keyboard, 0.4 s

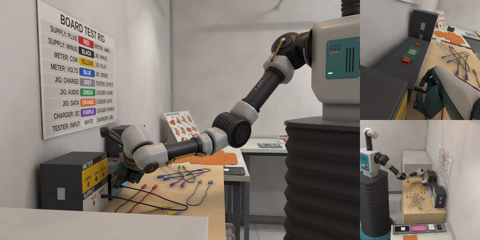R -200 290 949, -43 90 7, 16 0 99, 6, tips 17 32 106, 18 62 108, 7 44 65, -10 42 57, -22 41 52. Base. Camera 1198, 0 8 100, 100 1 0

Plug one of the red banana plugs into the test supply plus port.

> d29 r19 s4 x1 thumb 1 1 1 middle 0 0 5 ring 0 0 5 little -1 0 2
